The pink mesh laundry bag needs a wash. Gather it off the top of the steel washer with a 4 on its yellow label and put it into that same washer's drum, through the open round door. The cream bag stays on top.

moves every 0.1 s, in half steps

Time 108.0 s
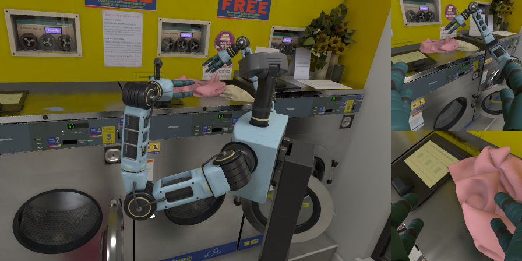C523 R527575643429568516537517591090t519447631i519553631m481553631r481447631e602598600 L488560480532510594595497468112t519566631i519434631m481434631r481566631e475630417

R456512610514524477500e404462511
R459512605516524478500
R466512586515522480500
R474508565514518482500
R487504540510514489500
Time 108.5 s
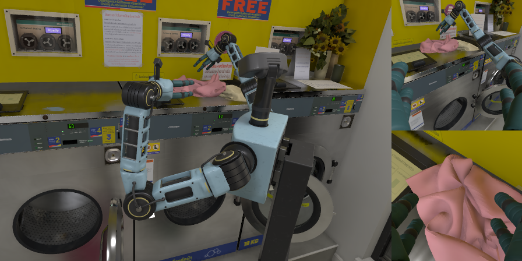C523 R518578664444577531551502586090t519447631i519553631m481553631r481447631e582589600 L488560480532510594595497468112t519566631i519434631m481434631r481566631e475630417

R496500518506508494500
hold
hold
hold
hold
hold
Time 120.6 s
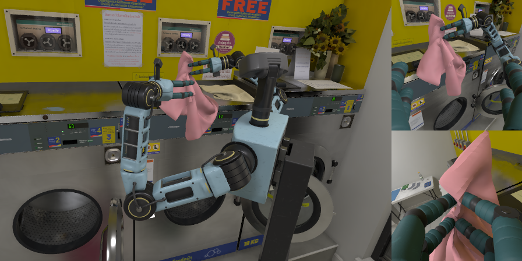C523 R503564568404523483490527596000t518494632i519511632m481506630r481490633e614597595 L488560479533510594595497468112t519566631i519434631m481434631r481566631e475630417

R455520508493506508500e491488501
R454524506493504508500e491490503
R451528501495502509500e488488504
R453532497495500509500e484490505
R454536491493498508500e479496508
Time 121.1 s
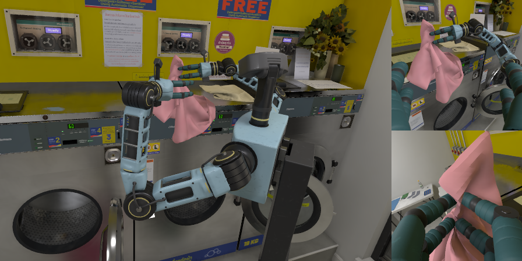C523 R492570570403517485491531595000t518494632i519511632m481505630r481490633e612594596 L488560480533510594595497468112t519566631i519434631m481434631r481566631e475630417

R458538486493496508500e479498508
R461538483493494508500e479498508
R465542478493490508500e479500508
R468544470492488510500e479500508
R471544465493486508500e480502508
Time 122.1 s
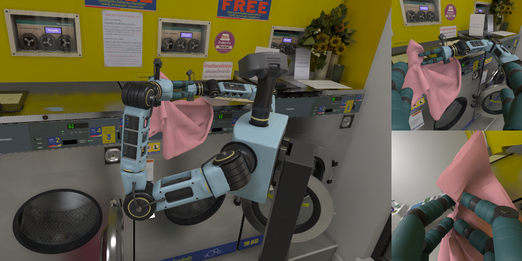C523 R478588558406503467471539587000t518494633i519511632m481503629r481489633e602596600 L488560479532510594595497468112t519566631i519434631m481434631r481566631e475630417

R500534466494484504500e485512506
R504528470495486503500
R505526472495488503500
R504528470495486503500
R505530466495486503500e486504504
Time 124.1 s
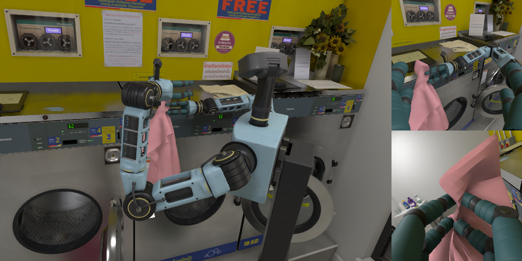C523 R482608552411494454456543579000t518494633i519510632m481503629r481489633e604604600 L488560479533510594595497468112t519566631i519434631m481434631r481566631e475630417

R576626552498528512500e591582458
R590626540500536513500e602586439
R596616523500544513500e599580423
R594604508500550513500e593566417
R592590496502558513500r500540471e575554417
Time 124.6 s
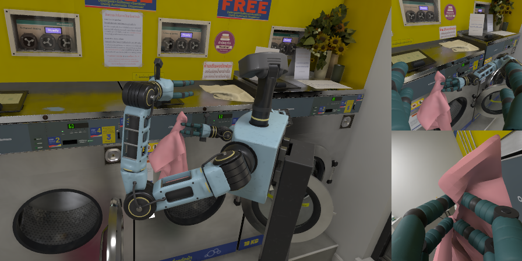C523 R501635561403484482477540589000t518494633i519511632m481503629r481488633e627623585 L489560480533511594595497467112t519566631i519434631m481434631r481566631e475630417

R585576490503560511500e559546423
R576560485503558509500e542544430
R564548483504552508500e529544436
R552536483504544506500e519542443
R541526484503536503500e512536451
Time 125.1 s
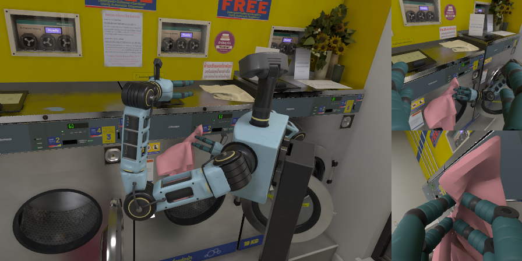C523 R518649560406476524514537592000t518494633i519511632m481502629r481488633e637633569 L488560479533510594595497467112t519566631i519434631m481434631r481566631e475630417

R532518485503526503500e507528465
R520510490501516503500e502518480
Re501508492
hold
hold
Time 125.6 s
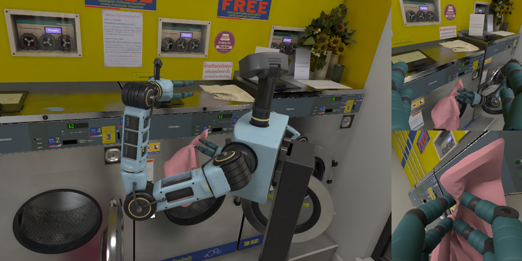C523 R522651558410475535525536590000t518494633i519511632m481502629r481488633e638637564 L488560479533510594595497468112t519566631i519434631m481434631r481566631e475630417

hold
hold
hold
hold
hold
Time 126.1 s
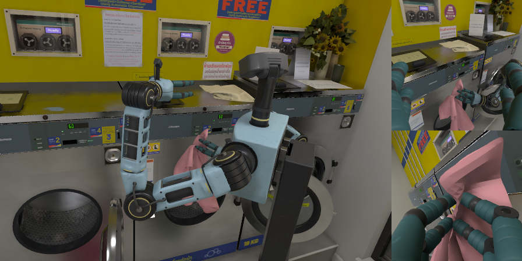C523 R522651558410475535525537590000t518494633i519511632m481502629r481488633e638637564 L488560479533510594595497468112t519566631i519434631m481434631r481566631e475630417

R500500500
hold
hold
hold
hold
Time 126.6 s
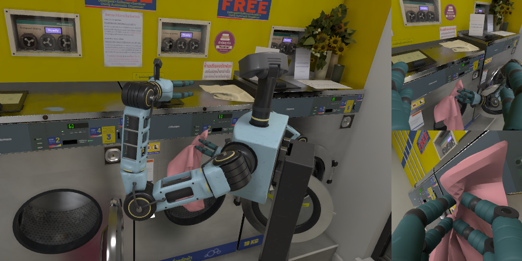C523 R522651558410475535525537590000t518494633i519511632m481502629r481488633e638637564 L488560479533510594595497468112t519566631i519434631m481434631r481566631e475630417

hold
hold
hold
R503502499 L503502499
R503508499e500510500 L503510499e500512500
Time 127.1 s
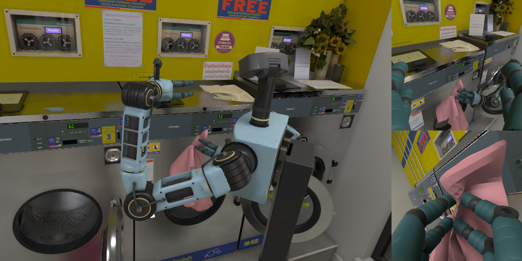C523 R522652558410475535525537590000t518494633i519511632m481502629r481488633e638637564 L488560479533510594595497468112t519566631i519434631m481434631r481566631e475630417

R503518499e500520500 L503520497e500522500
R503528499e501532503 L503530499e499530502
R503538499e500540500 L503538499e499538502
R503546499e500546500 L503546499e500546500
R503554499e498550499 L503554499e503554499
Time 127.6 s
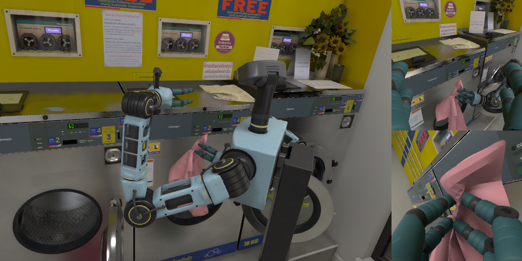C523 R522659558410475535525537590000t518494633i519511632m481502629r481488633e638644564 L488568479533510594595497468112t519566631i519434631m481434631r481566631e475637417

R503556499e498552499 L505556497e505558497
R503554499e498550499 L505554497e503556499
R503550499e500550500 L503550497e500550500
R503548499e500550500 L503548499e500548500
R502548501e500550500 L503548499e500548500
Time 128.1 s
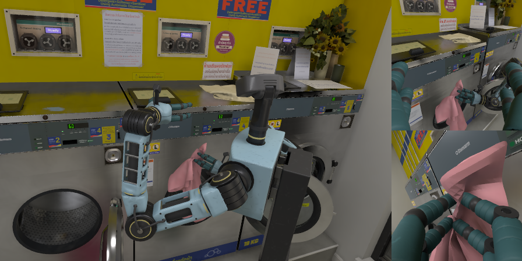C523 R522671558410475535525537590000t518494633i519511632m481502629r481488633e637656564 L488580479533510594595497468112t519566631i519434631m481434631r481566631e476650417

R502548501e500550500 L503548499e500550500
R503550499e500550500 L503550499e500552500
R503548499e500550500 L503548499e500550500
R501548498e500550500 L504550499e500550500
R501548498e500550500 L503548499e500548500
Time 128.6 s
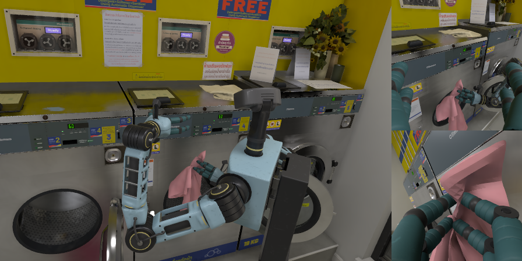C523 R522683558410475535525537590000t518494633i519511632m481502629r481488633e637667564 L488592479533510594595497468112t519566631i519434631m481434631r481566631e476661417

R503546499e500548500 L503546499e500548500
R503546499e502546501 L503544499e500546500
R503544499e500546500 L503544497e500546500
R503544499e500546500 L503544497e500546500
R503544499e500546500 L503546499e500546500
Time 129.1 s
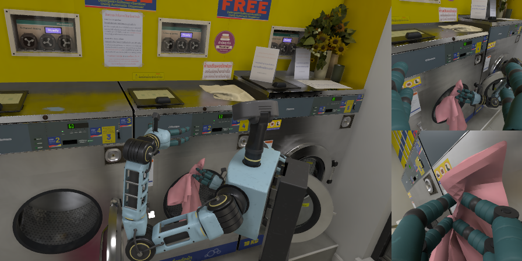C523 R522693558410475535525537590000t518494633i519511632m481502629r481488633e637678564 L488602479533510594595497468112t519566631i519434631m481434631r481566631e476672417

R501544498e500546500 L503544499e500546500
R501544498e500546500 L503544499e500544500
R503542499e500544500 L503542499e500544500
R503544499e500544500 L503546499e500546500
R503544499e500544500 L503544499e500546500
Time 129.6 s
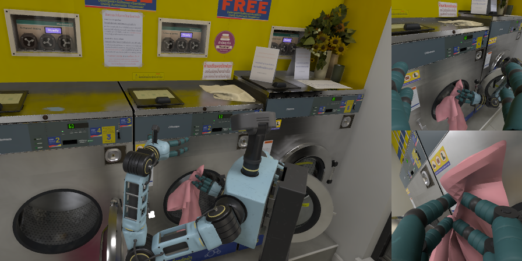C523 R522704558410475535525537590000t518494633i519511632m481502629r481488633e637688564 L488613479533510594595497468112t519566631i519434631m481434631r481566631e476682417

R502542501e500544500 L503542499e500544500
R502542501e500544500 L503542499e498542499
R503544499e500546500 L503546499e500546500
R501546498e500548500 L503548499e500548500
R501546498e500548500 L503546499e500548500
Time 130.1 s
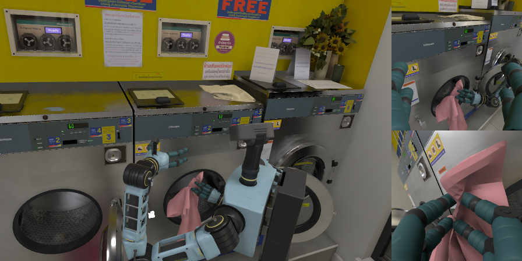C523 R522714558410475535525537590000t518494633i519511632m481502629r481488633e637699564 L488623479533510594595497468112t519566631i519434631m481434631r481566631e476693417

R503546499e500546500 L503544499e500546500
R503544499e502544501 L503542499e498544499
R503542499e502544501 L505542497e497544501
R503538499e502544501 L505538497e496540501
R500530500e502540501 L503532499e495534503
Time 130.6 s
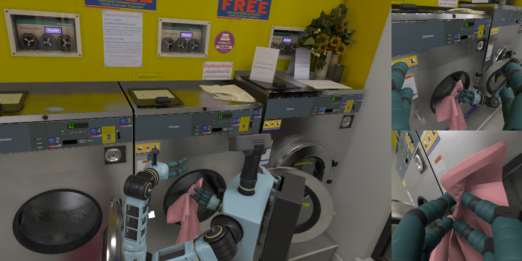C523 R522724558410475535525537590000t518494633i519511632m481502629r481488633e638709564 L489633479533510594595497468112t519566631i519434631m481434631r481566631e475703417

R500522500e502528501 L501522498e497524501
Re500516500 L503512499e499514502
hold
R503502499 L503502499
hold
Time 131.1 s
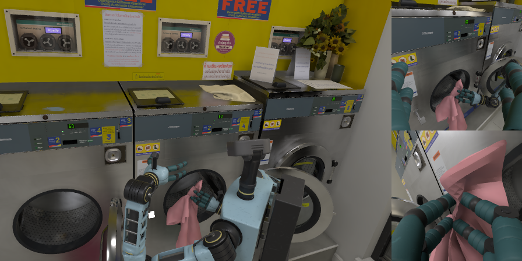C523 R522727558410475535525537590000t518494633i519511632m481502629r481488633e638713564 L489636479533510594595497468112t519566631i519434631m481434631r481566631e475706417

hold
hold
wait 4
R501502503
R494514519499506496500
R484528541497514491500
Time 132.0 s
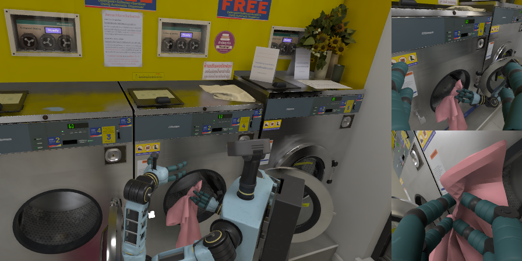C523 R521729560410476537527536589000t518494633i519511632m481502629r481488633e638713564 L488636479533510594595497468112t519566631i519434631m481434631r481566631e475706417

R476544568494522487500
R469554587492526485500
R465558600492528487500
R461554607493528489500
R460546611496526492500
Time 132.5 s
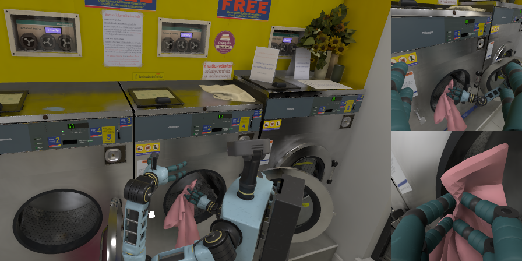C523 R513741582418486555547537580000t518494633i519511632m481502629r481488634e632725558 L488636479533510594595497468112t519566631i519434631m481434631r481566631e475706417

R459538613497526497500
R460530615499526502500
R461522620501524504500
R462514622502524507500
R462506622502524507500
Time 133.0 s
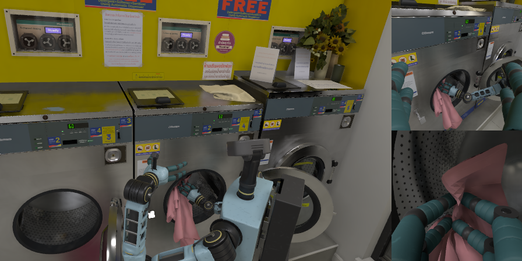C523 R504746606428483568559538571000t518495632i519511632m481501628r481488634e617736559 L488636479532510594595497468112t519566631i519434631m481434631r481566631e475706417

R464500623501524509500
R466494624503524511500
R466488624501524511500
R468484624501524511500
R468478622499522510500m500472479
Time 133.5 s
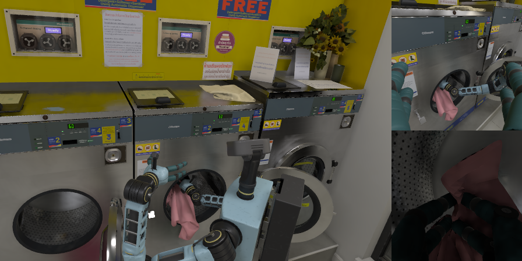C523 R495745638445476580568543559000t518495632i519511632m481501628r481488634e597740565 L488636479532510594595497468112t519566631i519434631m481434631r481566631e475706417

R470474623497522510500
R472470623493524508500
R475468622491524508500
R477462621487524506500
R481460616485524506500
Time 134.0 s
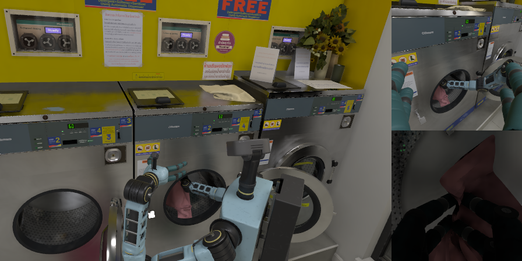C523 R489738666462478590574550544000t518495632i519511632m481500628r481488634e575736574 L488636479532510594595497468112t519566631i519434631m481434631r481566631e475706417

R487478603479522506500
R497506581472518503500
R508550539468512500500i500461473
R520588502467506498500
R528612480465502497500
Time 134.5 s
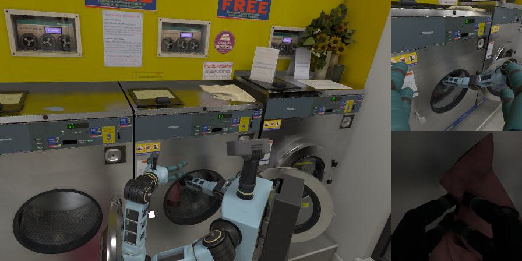C523 R490748678472497596578558525000t518495632i519511632m481500628r481488634e561729577 L488636479533510594595497468112t519566631i519434631m481434631r481566631e475706417

R530618474465502497500
R530618472465502497500
R529616469465500497500
R529604469468500496500
R526590471473500498500
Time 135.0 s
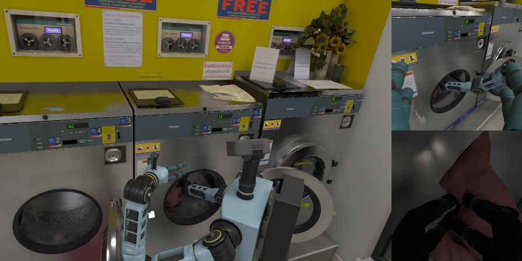C523 R496774671472523593579561509000t518495632i519511632m481500628r481488634e564734572 L488636479533510594595497468112t519566631i519434631m481434631r481566631e475706417

R521572475477500499500
R517558480482500498500
R510534489
hold
hold
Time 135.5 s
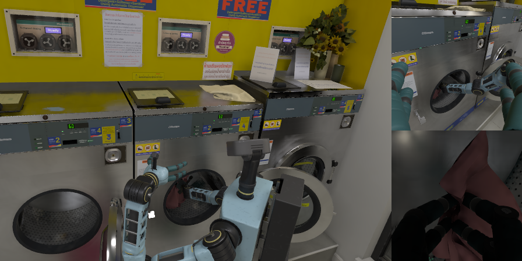C523 R499784668472532591580560503000t518495632i519511632m481500628r481488634e565735570 L488636479533510594595497468112t519566631i519434631m481434631r481566631e475706417

hold
R503498499
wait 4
Rt500526483i500462474m500473481r500540472
Rt500511492i500477486m500489492r500525484
Rt501484499i500507498m500519503r500494496
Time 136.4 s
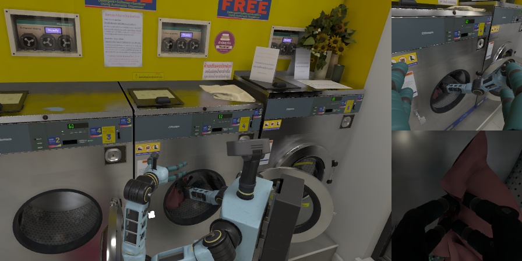C523 R499784668472532591580560503000t518494632i519511632m481501628r481488634e565735570 L488636479533510594595497468112t519566631i519434631m481434631r481566631e475706417

Rt501467500i500528500m500536504r500474498
Rt500467500i500533500m500541503r500469498
Rt500478499i500524500m500528501r500476500
Rt500492499m500512499r500489499
Ri500503500m500503500r500497500
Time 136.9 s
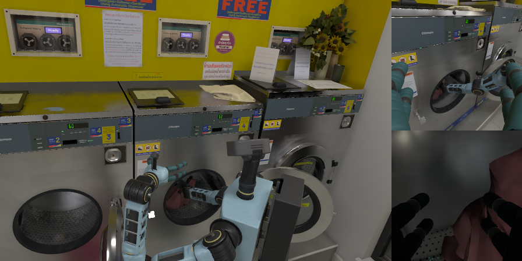C523 R499784668472532591580560503065t519459631i519540631m481540631r481460631e565735570 L488636479533510594595497468112t519566631i519434631m481434631r481566631e475706417

hold
hold
R502496494
R504488482504500501500
R504480468510502503500
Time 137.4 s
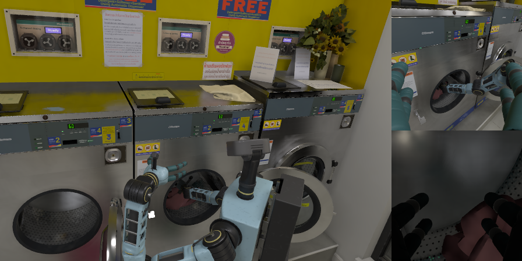C523 R499784668472531591580561503066t519459631i519541631m481541631r481459631e566736569 L488636479533510594595497468112t519566631i519434631m481434631r481566631e475706417

R509472446513502504500
R516466425517504506500e552542445
R524466407518502504500
R530472394518502504500
R537478386516502503500
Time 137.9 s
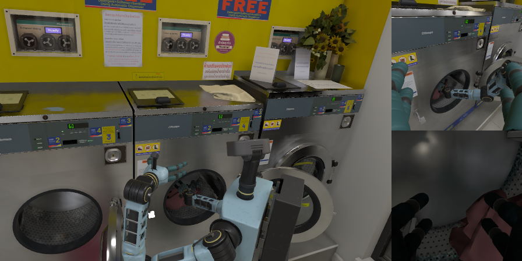C523 R503777651473521594578562509066t519459631i519541631m481541631r481459631e579745557 L488636479533510594595497467112t519566631i519434631m481434631r481566631e475706417

R540486383513500504500
R544490384510500503500
R544494384508500502500
R546496385508500501500
R546498385
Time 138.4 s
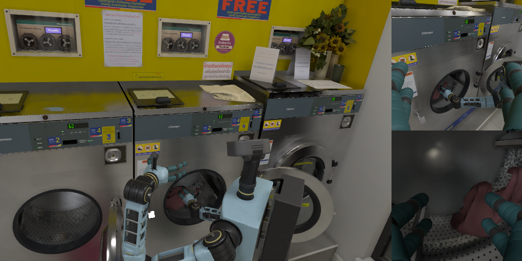C523 R512775624473514595577563513066t519459631i519541631m481541631r481459631e596748542 L488636479533510594595497467112t519566631i519434631m481434631r481566631e475706417

R548498385504498499500
R549500388504498501500
R551500388504498501500
R551500388502498501500
R551498390
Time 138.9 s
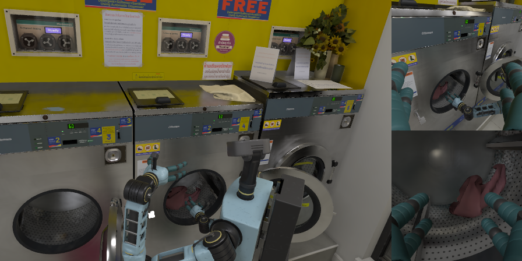C523 R524775599471513595577562515066t519459631i519541631m481541631r481459631e610744529 L488636479533510594595497467112t519566631i519434631m481434631r481566631e475706417

R546498397501498498500
R539500414
R529500438500498500500
R518500466
hold
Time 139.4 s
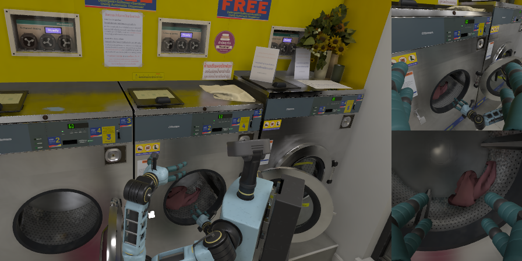C523 R531775581469513594577562516066t519459631i519541631m481541631r481459631e619739522 L488636479533510594595497468112t519566631i519434631m481434631r481566631e475706417

R503500497
hold
R503498499
hold
hold
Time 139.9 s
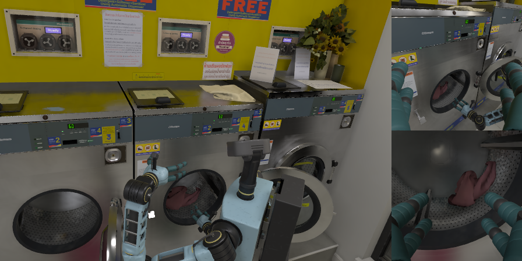C523 R532775581469513594577562516066t519459631i519541631m481541631r481459631e619739522 L488636479533510594595497468112t519566631i519434631m481434631r481566631e475706417

hold
hold
hold
hold
hold
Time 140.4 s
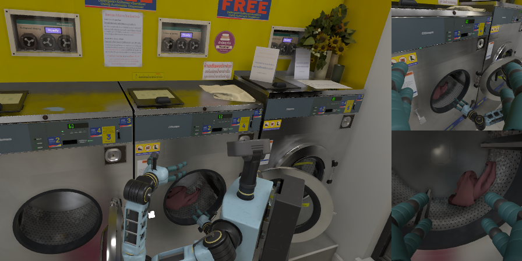C523 R532775581469513594577562516066t519459631i519541631m481541631r481459631e619739522 L488636479533510594595497468112t519566631i519434631m481434631r481566631e475706417

done
